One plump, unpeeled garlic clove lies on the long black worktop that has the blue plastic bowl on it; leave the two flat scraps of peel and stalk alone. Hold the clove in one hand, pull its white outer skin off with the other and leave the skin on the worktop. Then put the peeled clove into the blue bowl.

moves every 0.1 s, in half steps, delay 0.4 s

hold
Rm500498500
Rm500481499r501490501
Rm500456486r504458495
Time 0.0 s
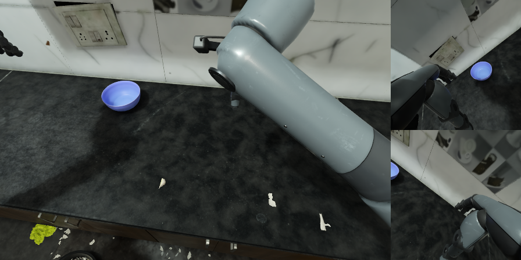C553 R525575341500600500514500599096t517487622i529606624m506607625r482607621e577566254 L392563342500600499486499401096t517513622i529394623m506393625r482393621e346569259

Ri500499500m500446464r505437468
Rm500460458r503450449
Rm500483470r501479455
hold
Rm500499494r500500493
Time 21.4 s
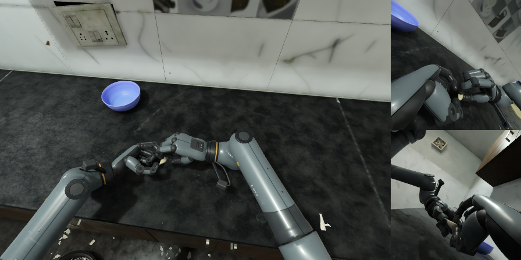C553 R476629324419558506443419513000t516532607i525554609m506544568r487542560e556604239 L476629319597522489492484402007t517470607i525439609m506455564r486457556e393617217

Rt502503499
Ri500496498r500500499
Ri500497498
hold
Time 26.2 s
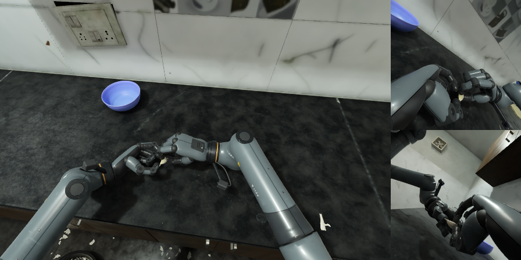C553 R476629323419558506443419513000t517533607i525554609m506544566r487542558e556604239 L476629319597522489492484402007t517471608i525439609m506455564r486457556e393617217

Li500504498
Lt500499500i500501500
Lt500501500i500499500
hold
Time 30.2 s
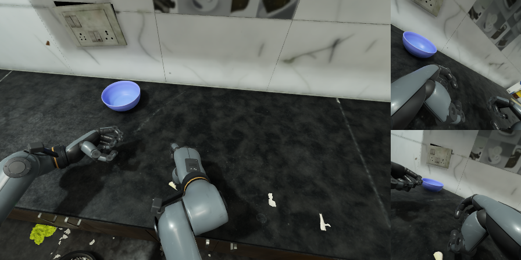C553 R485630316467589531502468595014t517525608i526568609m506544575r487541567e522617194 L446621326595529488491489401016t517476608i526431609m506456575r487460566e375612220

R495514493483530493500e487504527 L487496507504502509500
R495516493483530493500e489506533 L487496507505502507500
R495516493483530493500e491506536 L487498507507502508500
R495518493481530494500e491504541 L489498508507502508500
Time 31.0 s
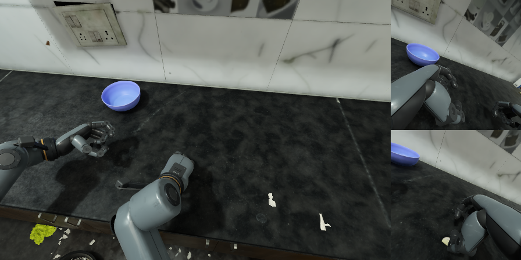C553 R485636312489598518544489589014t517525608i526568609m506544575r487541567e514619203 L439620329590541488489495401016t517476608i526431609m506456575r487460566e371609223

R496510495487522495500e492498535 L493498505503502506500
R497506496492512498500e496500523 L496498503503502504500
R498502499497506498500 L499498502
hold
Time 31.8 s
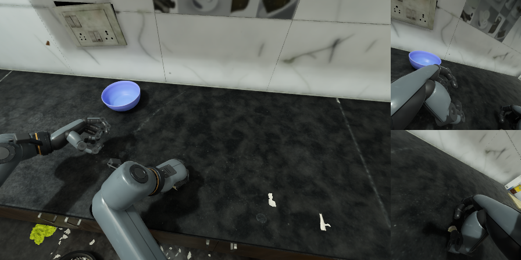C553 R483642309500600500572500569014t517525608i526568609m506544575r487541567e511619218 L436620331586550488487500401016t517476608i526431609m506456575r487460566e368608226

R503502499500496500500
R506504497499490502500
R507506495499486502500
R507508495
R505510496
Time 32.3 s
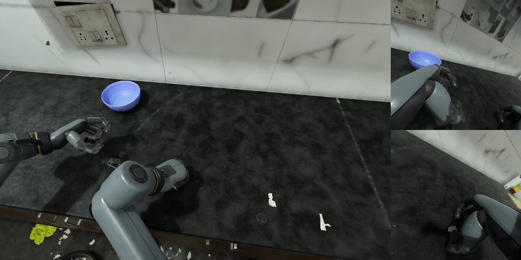C553 R483642309500600500572500569014t517525608i526568609m506544575r487541567e510619218 L436620331586550488487500401016t517476608i526431609m506456575r487460566e368608226

R503510499
R500510500
R500508500
R500506500
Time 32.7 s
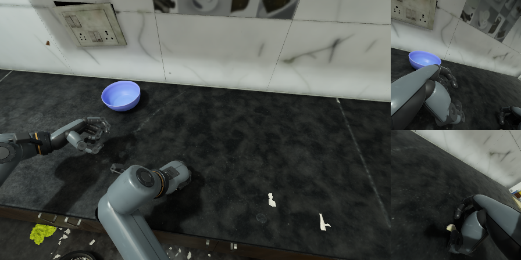C553 R485643308500600500567501574014t517525608i526568609m506544575r487541567e513619216 L436620331586550488487500401016t517476608i526431609m506456575r487460566e368608226

R500506500
R500506500
R500506500
R500506500
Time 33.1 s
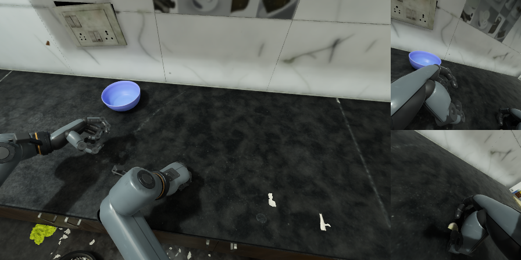C553 R485645308500600500567501574014t517525608i526568609m506544575r487541567e514619215 L436620331586550488487500401016t517476608i526431609m506456575r487460566e368608226

R500500500
hold
hold
hold
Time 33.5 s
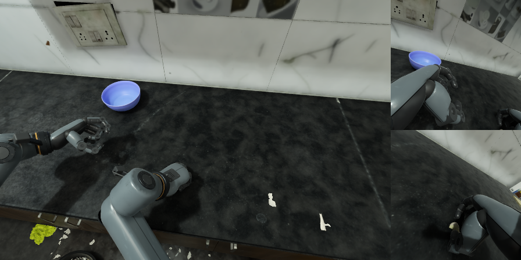C553 R485647308500600500567500574014t517525608i526568609m506544575r487541567e514619215 L436620331586550488487500401016t517476608i526431609m506456575r487460566e368608226

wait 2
Rt500502500i500498501
Rt500505500i500495500
R501502498
Ri500495500
Ri500495500
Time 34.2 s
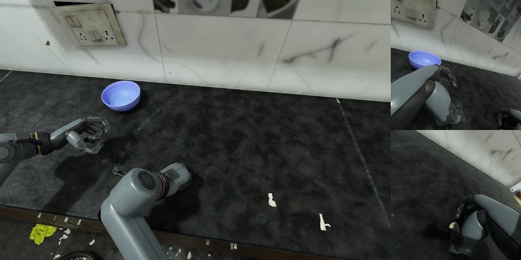C553 R485646308500600500567501574014t517525608i526568609m506544575r487541567e514619215 L436620331586550488487500401016t517476608i526431609m506456575r487460566e368608226

Rt500501500i500495500
R500502500t500502500i500495500
Rt500503500i500495500
Rt500501500i500495500
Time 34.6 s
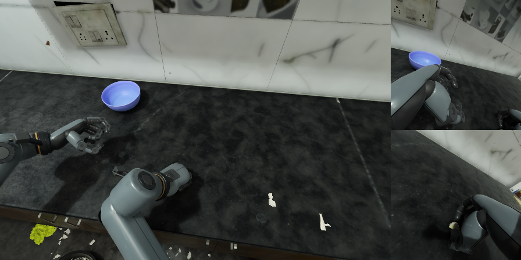C553 R485646308500600500567500574006t517530608i525562609m506544575r487541567e514619215 L436620331586550488487500401016t517476608i526431609m506456575r487460566e368608226

Rt500501499i500499499
Rt500503498i500498498m500500497r500500497
hold
Rt501505499i500497499m500500497r500500497
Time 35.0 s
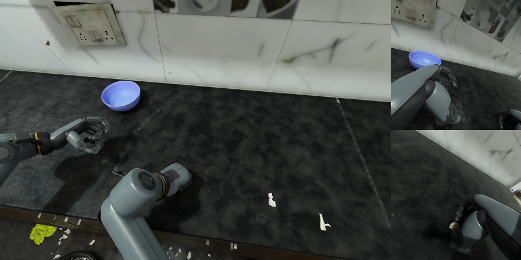C553 R485646308500600500567500574002t517531608i525556609m506544575r487541567e514619215 L436620331586550488487500401016t517476608i526431609m506456575r487460566e368608226

Rm500500497r500500497
R502502501m500500497r500500497
Rm500500497r500500497
hold
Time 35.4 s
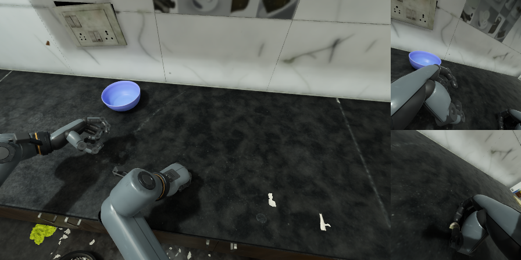C553 R485647308500600500567501574002t517531607i525556608m506544572r487541564e514619215 L436620331586550488487500401016t517476608i526431609m506456575r487460566e368608226

Rm500500497r500501498
hold
hold
R502502501
hold
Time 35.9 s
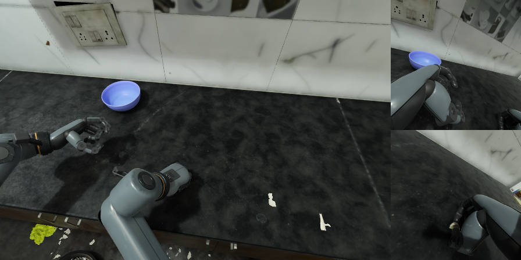C553 R485646308499600500567501574002t517532608i525555608m506544568r487541560e514619215 L436620331586550488487500401016t517476608i526431609m506456575r487460566e368608226

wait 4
R500494500
R500488500
R500482500
R500482500
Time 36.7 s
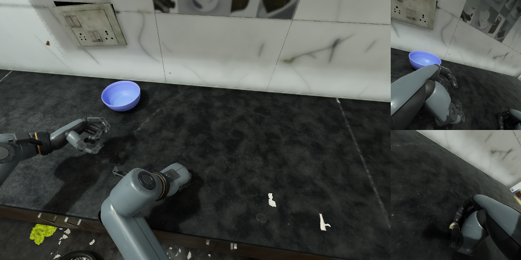C553 R485646308499600500567501574002t517532608i525555608m506544566r487542559e514619215 L436620331586550488487500401016t517476608i526431609m506456575r487460566e368608226

R500482500
R502484501
R502490501
hold
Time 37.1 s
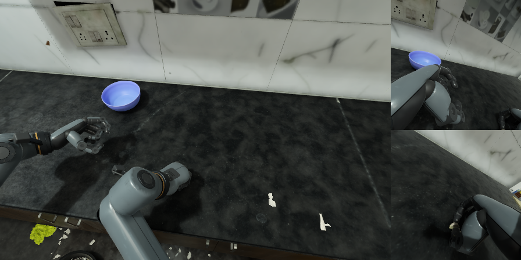C553 R485644308500600500567501574001t517532608i525555608m506544566r487542559e514619215 L436620331586550488487500401016t517476608i526431609m506456575r487460566e368608226

hold
Re507500504
R497500501e537500523
Re567498544
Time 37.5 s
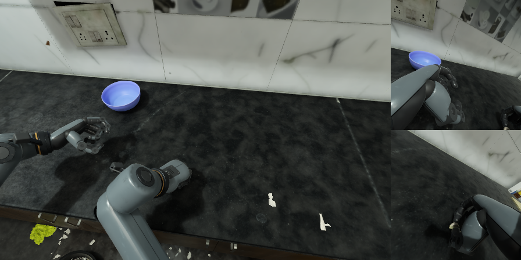C553 R485641308500600500567501574001t517532608i525555608m506544566r487542559e513619216 L436620331586550488487500401016t517476608i526431609m506456575r487460566e368608226

R500500500e577492555
Re576484556
Re572478559
Re569472561
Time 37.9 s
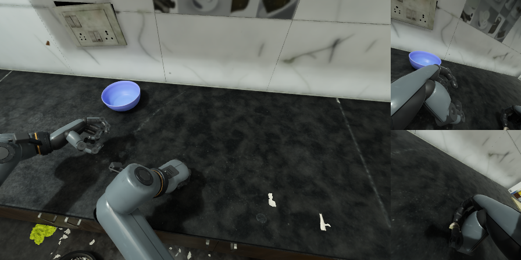C553 R485641308500600500567500574001t517532608i525555608m506544566r487542559e516619218 L435620331586550488487500401016t517476608i526431609m506456575r487460566e368608226

Re562466562
R498500499e557460562
R498500499499498502500e553454562
Rt501505497i500498500m500501499r500501499e548448561
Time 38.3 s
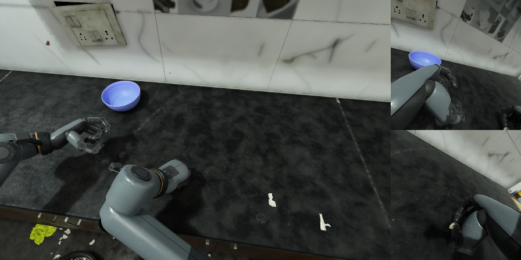C553 R485641308500600500567500574001t517532608i525555608m506544566r487542559e533616230 L436620331586550488487500401016t517476608i526431609m506456575r487460566e368608226

Re541444562
R501498498498500499500e534440562
Re528436561
R500500500e523430561
